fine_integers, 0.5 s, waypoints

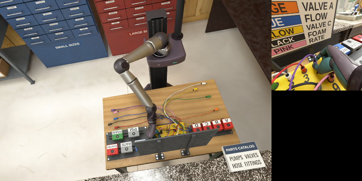R 657 -125 84, 50 42 -76, 71 -70 8, 2, tips 17 35 124, 16 58 125, 7 45 63, -10 43 56, -22 42 51. Base. Camera 1012 -174 1408, -51 -4 -86, 12 99 -12
65697,-12468,8372,-25425,-11153,-9834,201,1662,3459,12373,1583,5847,12540,655,4474,6304,-979,4315,5613,-2176,4201,5114,0,0,0

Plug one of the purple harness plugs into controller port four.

65474,-12326,6909,-25419,-11132,-9748,0,1897,6366,11014,2175,2907,11036,651,4471,6286,-990,4338,5604,-2139,4204,5106,-12,-13,0
